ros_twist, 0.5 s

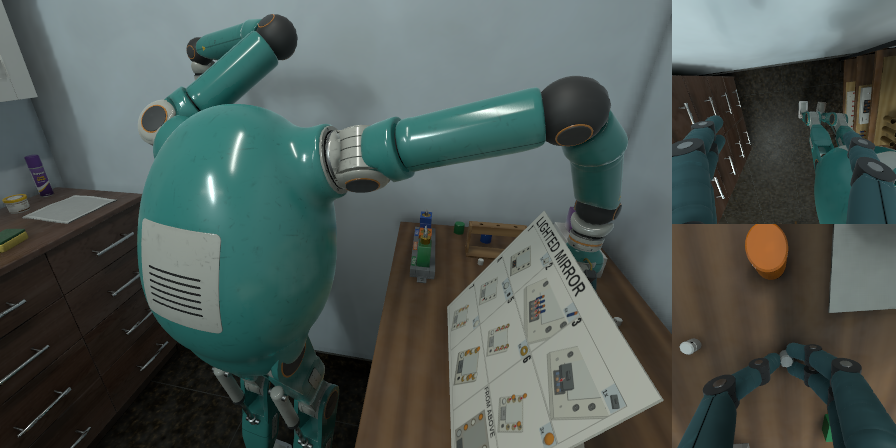R 231 -653 28, -1 3 -100, -17 99 3, 6, tips 0 -12 145, 12 11 146, -12 11 147. L 283 329 319, 0 0 -100, 0 -100 0, 126, tips 0 75 145, 12 -74 147, -12 -74 147. Base. Camera -564 -470 559, 81 38 -45, 42 -91 -3

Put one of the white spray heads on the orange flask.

right_twist: {linear: {x: 0.100, y: 0.121, z: 0.114}, angular: {x: 0.00, y: 0.00, z: 0.00}}
right_gripper: {position: 0.000}
right_thumb: {thumb_x: 0.000, thumb_y: 0.000, thumb_z: 0.000}
right_index: {index_x: 0.000, index_y: 0.000, index_z: 0.000}
right_middle: {middle_x: 0.000, middle_y: 0.000, middle_z: 0.000}
left_twist: {linear: {x: 0.000, y: 0.000, z: 0.000}, angular: {x: 0.00, y: 0.00, z: 0.00}}
left_gripper: {position: 0.126}
left_thumb: {thumb_x: 0.000, thumb_y: 0.000, thumb_z: 0.000}
left_index: {index_x: 0.000, index_y: 0.000, index_z: 0.000}
left_middle: {middle_x: 0.000, middle_y: 0.000, middle_z: 0.000}
cmd_vel: {linear: {x: 0.000, y: 0.000}, angular: {z: 0.000}}
